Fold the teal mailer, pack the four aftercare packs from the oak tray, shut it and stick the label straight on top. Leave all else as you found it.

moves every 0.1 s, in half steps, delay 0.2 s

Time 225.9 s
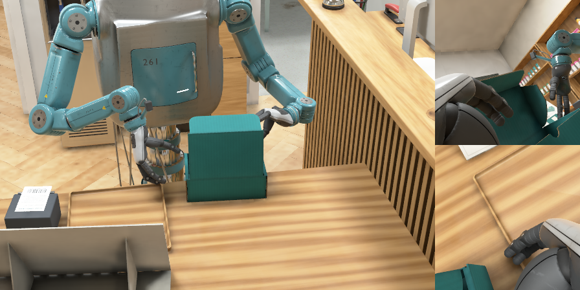C532 R463754638581558504456565437080t515499625i521594626m504595626e373739677 L519755677433553448531584545058t515490624i521417625m504417626e530739772

L418518484e463508500
L432516465
L448512452
L473506455
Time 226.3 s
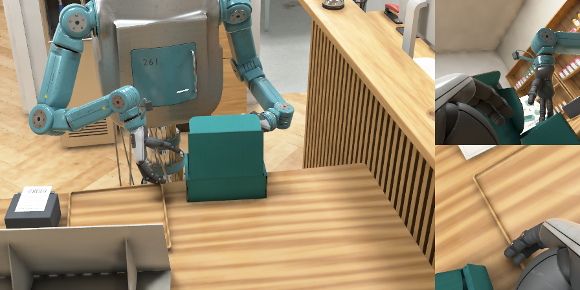C532 R463754638581558503456565437080t515499625i521594626m504595626e373739677 L503759673433553448531584545058t515490624i521417625m504417626e522741771

L495502465
L503500471
L503502471
L503500471
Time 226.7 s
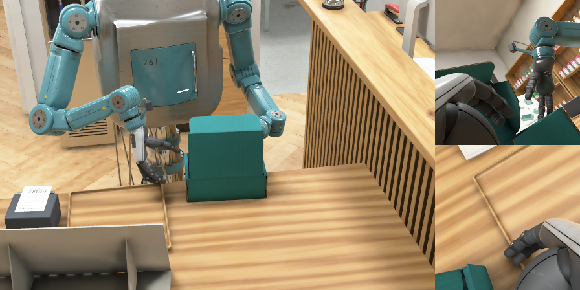C532 R463754638581558503456565437080t515499625i521594626m504595626e373739677 L499760665433553448531584545058t515490624i521417625m504417626e521744764

L505500470
L504500468
L502500469
L502500469
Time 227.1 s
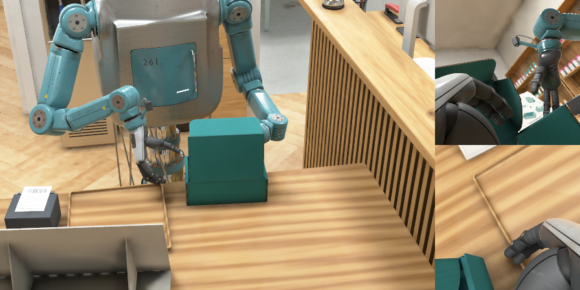C532 R463754638581558503456565437080t515499625i521594626m504595626e373739677 L500760658433553448531584545058t516490624i521417625m504417626e523745758

R498500496 L507496475
R502494480500496500500 L525476503499500498500
R504486462500492500500 L546456529t499499500
R505482455500490500500 L569450526498498494500
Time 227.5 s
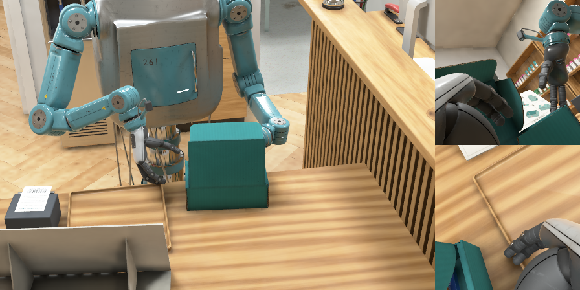C532 R463754636581558504457564437080t515499625i521594626m504595626e373738676 L502758654433553448531584545058t515490624i521417625m504417626e525746755

R504482451500490500500e505480459 L584454509496498491500
R506482450500490500500e508478460 L589456501497498488500
R506482450500492500500e509480464 L590456498498496490500
R505482453500492500500 L587454495495496489500
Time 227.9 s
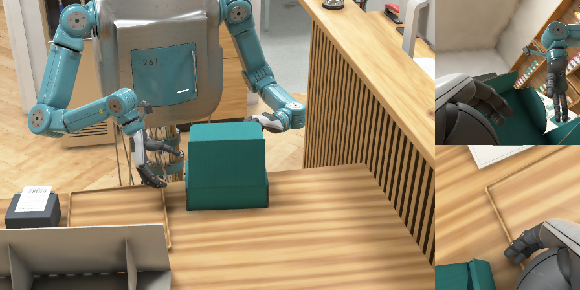C532 R464750626580558511462565434080t515499625i521594626m504595626e375734668 L519748658437556447536582545058t515489624i521417625m504417626e536743757

R503484455498492501500 L582450484495496489500
R501490471 L567442464495498489500
R501496491500498500500 L552438448498498490500
L542436438497496488500
